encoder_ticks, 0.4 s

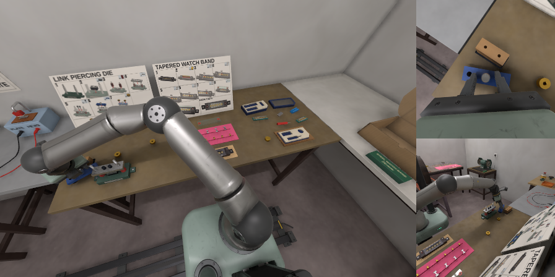R joints -29 56 62 82 -75 59 -114, 374 604 41, 33 29 -90, 65 -76 0, 42. Torso joints 380. Base. Camera 6 133 585, 60 -14 -79, -23 -97 0
1714,2685,2754,2977,1194,2722,749,42,380,0,0,2048

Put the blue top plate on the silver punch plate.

1714,2685,2754,2977,1194,2722,749,0,380,0,0,2048
